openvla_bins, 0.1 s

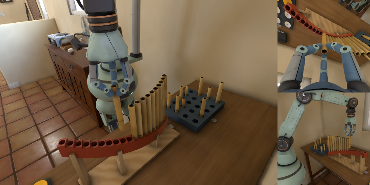R -63 -5 405, 6 84 54, 81 -36 47, 10, tips 0 -13 145, 13 8 145, -11 6 145. Base. Camera 520, -7 -85 -52

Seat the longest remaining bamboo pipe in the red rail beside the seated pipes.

131 132 128 128 128 128 0 128 128 128 128 128 128 128 128 128 128 128 128
